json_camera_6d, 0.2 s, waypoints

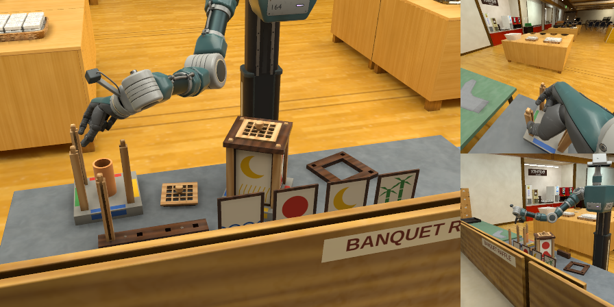R -350 -43 1139, -58 78 25, -37 -52 77, 24, tips 15 20 124, 15 74 125, 7 44 74, -10 40 66, -21 39 59. Base. Camera 800, 0 -86 -51
{"arm": {"position": [-0.350, -0.043, 1.139], "rotation": [-0.727, -0.354, -0.588, -0.369, -0.520, 0.770], "gripper": 0.024, "thumb": [0.015, 0.020, 0.124], "index": [0.015, 0.074, 0.125], "middle": [0.007, 0.044, 0.074], "ring": [-0.010, 0.040, 0.066], "little": [-0.021, 0.039, 0.059]}, "base": [0.000, 0.000, 0.000]}

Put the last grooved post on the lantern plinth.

{"arm": {"position": [-0.344, -0.039, 1.133], "rotation": [-0.655, -0.310, -0.689, -0.516, -0.483, 0.708], "gripper": 0.024, "thumb": [0.015, 0.020, 0.124], "index": [0.016, 0.074, 0.126], "middle": [0.007, 0.044, 0.074], "ring": [-0.010, 0.040, 0.066], "little": [-0.021, 0.039, 0.059]}, "base": [0.000, 0.000, 0.000]}
